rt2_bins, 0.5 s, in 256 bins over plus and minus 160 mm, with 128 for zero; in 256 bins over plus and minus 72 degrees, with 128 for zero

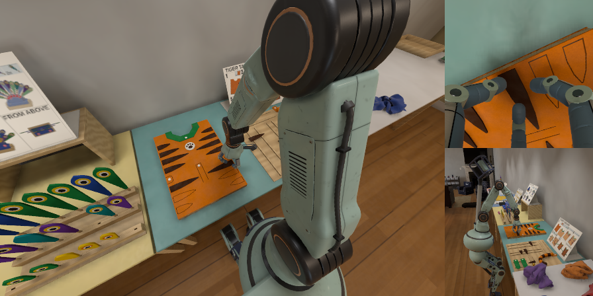R 330 -27 69, 1 0 -100, -54 84 0, 34, tips 0 -26 146, 21 12 146, -21 12 146. Base. Head -28 55. Camera 38 177 692, 50 -27 -82, -47 -88 0

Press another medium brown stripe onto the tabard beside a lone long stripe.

0 125 36 130 128 128 91 174 128 126 128 130 129 128 126 130 128 128 128 128 128 128
